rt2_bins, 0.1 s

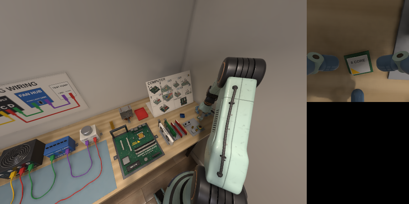R 313 -416 25, 0 0 -100, 45 89 0, 52, tips 0 -35 136, 29 17 135, -30 17 135. Base. Camera 43 172 696, 63 -33 -70, -47 -88 0

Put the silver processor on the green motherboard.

0 128 128 127 128 129 127 161 128 128 128 128 128 128 128 128 128 128 128 128
